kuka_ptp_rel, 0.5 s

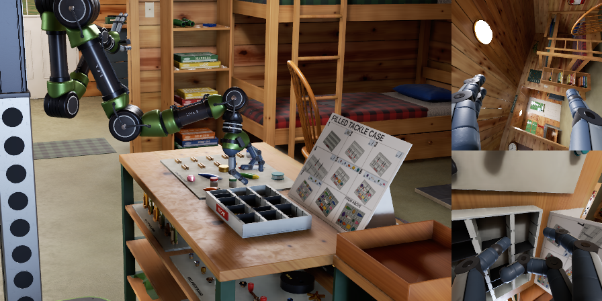R joints 23 16 93 -19 -114 -33, 563 -455 91, 47 -16 -87, 88 16 44, 24, tips 0 -35 146, 12 34 147, -12 -22 99. L joints 48 -6 143 0 -70 0, 410 587 433, 64 71 29, 19 22 -96, 126, tips 0 75 145, 12 -74 147, -12 -74 147. Torso joints 685. Base. Camera -250 -2331 718, 35 90 -26, 93 -36 1

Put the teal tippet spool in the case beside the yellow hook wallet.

R: PTP_REL {A1 -2.28, A2 9.49, A3 -13.58, A4 34.25, A5 0.14, A6 59.85}
R: GRIP(24.7)
